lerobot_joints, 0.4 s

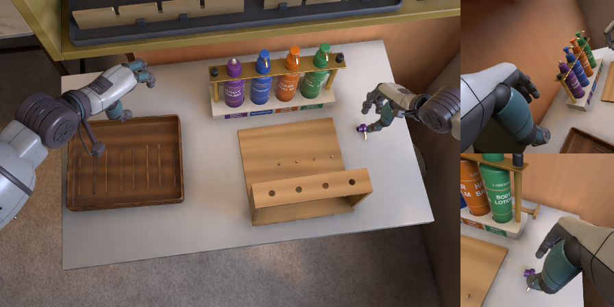R joints 110 67 -112 98 79 -32 47, 720 -369 58, -13 33 -93, 99 -4 -15, 22, tips 22 28 153, 22 87 155, 9 54 92. L joints 111 66 -93 108 89 -30 -1, 756 235 268, 23 -21 -95, -71 63 -31, 67, tips 22 -14 153, 30 -102 155, 6 -102 154. Torso joints 481. Base. Camera 263 77 1195, 33 -4 -94, -13 -99 0
{"right_j1.pos": 109.7, "right_j2.pos": 67.3, "right_j3.pos": -112.2, "right_j4.pos": 98.1, "right_j5.pos": 78.7, "right_j6.pos": -32.5, "right_j7.pos": 46.6, "right_grip.pos": 18, "right_thumb_x.pos": 21.7, "right_thumb_y.pos": 28.4, "right_thumb_z.pos": 153.5, "right_index_x.pos": 22.2, "right_index_y.pos": 87.4, "right_index_z.pos": 154.7, "right_middle_x.pos": 8.7, "right_middle_y.pos": 53.9, "right_middle_z.pos": 92.3, "left_j1.pos": 111.0, "left_j2.pos": 66.4, "left_j3.pos": -93.2, "left_j4.pos": 107.8, "left_j5.pos": 88.6, "left_j6.pos": -30.4, "left_j7.pos": -0.8, "left_grip.pos": 56, "left_thumb_x.pos": 21.5, "left_thumb_y.pos": -14.3, "left_thumb_z.pos": 152.7, "left_index_x.pos": 29.8, "left_index_y.pos": -101.7, "left_index_z.pos": 154.5, "left_middle_x.pos": 5.5, "left_middle_y.pos": -101.7, "left_middle_z.pos": 154.4, "t1.pos": 481.2, "forward.pos": 0.0, "left.pos": 0.0, "turn_left.pos": 0.0}

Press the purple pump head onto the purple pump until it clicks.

{"right_j1.pos": 99.2, "right_j2.pos": 69.9, "right_j3.pos": -103.8, "right_j4.pos": 89.8, "right_j5.pos": 118.2, "right_j6.pos": -27.4, "right_j7.pos": 14.9, "right_grip.pos": 19, "right_thumb_x.pos": 22.0, "right_thumb_y.pos": 29.1, "right_thumb_z.pos": 153.3, "right_index_x.pos": 22.4, "right_index_y.pos": 87.7, "right_index_z.pos": 154.6, "right_middle_x.pos": 8.7, "right_middle_y.pos": 54.0, "right_middle_z.pos": 92.6, "left_j1.pos": 111.0, "left_j2.pos": 66.4, "left_j3.pos": -93.2, "left_j4.pos": 107.8, "left_j5.pos": 88.6, "left_j6.pos": -30.4, "left_j7.pos": -0.8, "left_grip.pos": 56, "left_thumb_x.pos": 21.5, "left_thumb_y.pos": -13.9, "left_thumb_z.pos": 152.8, "left_index_x.pos": 29.7, "left_index_y.pos": -102.3, "left_index_z.pos": 154.3, "left_middle_x.pos": 5.6, "left_middle_y.pos": -102.4, "left_middle_z.pos": 154.1, "t1.pos": 481.3, "forward.pos": 0.1, "left.pos": 0.0, "turn_left.pos": 0.0}
